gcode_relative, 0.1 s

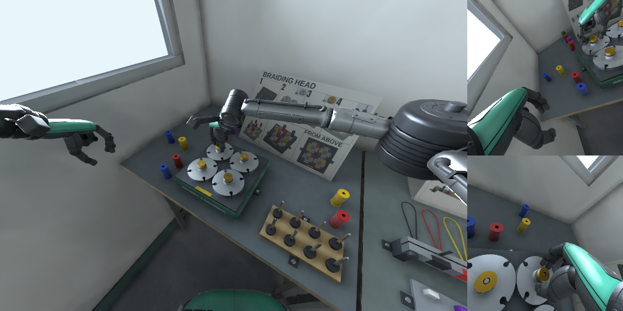R 586 63 93, -1 -1 -100, 90 44 -1, 34, tips 14 22 124, 24 71 125, 6 72 125, -10 40 65, -21 38 58. L 467 388 157, 0 0 -100, -96 26 0, 38, tips 15 -20 124, 24 -73 125, 6 -73 126, -10 -40 66, -21 -39 60. Base. Head 1 36. Camera 155 2 470, 71 1 -71, 2 -100 0

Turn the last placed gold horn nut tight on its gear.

T1 G91 G1 X0.0 Y0.0 Z0.0 A0.0 B-0.2 C9.3 S34.4
T1 M100 (index) -1.0 -0.1 0.0
T2 G91 G1 X0.0 Y0.0 Z0.0 A0.0 B0.0 C0.0 S38.2
